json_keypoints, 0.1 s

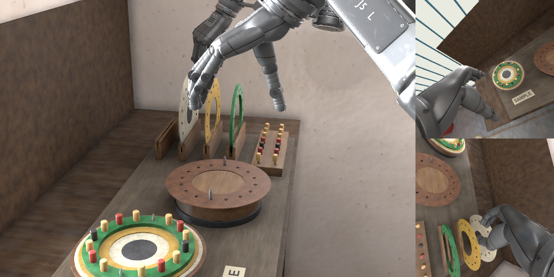R 545 -274 292, 0 -27 -96, 76 63 -18, 27, tips 15 26 124, 24 68 125, 6 68 125, -10 40 66, -21 39 59. L 414 318 394, 0 0 -100, -100 5 0, 96, tips 15 12 123, 21 -106 124, 4 -106 125, -13 -107 122, -28 -104 102. Base. Camera 347 998 620, 15 -91 -39, -99 -16 0
{"right": {"points": [544.9, -241.3, 407.5, 527.3, -288.9, 296.3, 562.7, -259.5, 287.9], "thumb": [14.9, 25.9, 124.0], "index": [24.0, 67.5, 125.2], "middle": [6.2, 67.8, 125.2], "ring": [-9.7, 40.3, 65.9], "little": [-21.0, 39.2, 59.5]}, "left": {"points": [414.1, 318.6, 514.3, 356.1, 321.1, 394.3, 472.0, 315.3, 394.2], "thumb": [15.1, 12.0, 123.1], "index": [21.1, -105.7, 124.2], "middle": [4.0, -106.2, 125.3], "ring": [-12.5, -106.9, 121.5], "little": [-28.1, -104.4, 102.2]}, "base": [0.0, 0.0, 0.000]}

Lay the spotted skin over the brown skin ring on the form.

{"right": {"points": [583.8, -305.5, 405.0, 558.2, -330.6, 288.1, 599.7, -309.8, 283.8], "thumb": [14.9, 26.0, 124.0], "index": [24.5, 67.7, 125.2], "ring": [-9.9, 40.4, 65.7], "little": [-20.4, 39.1, 58.7]}, "left": {"points": [414.1, 318.3, 514.3, 356.1, 320.8, 394.4, 472.0, 315.1, 394.3]}}
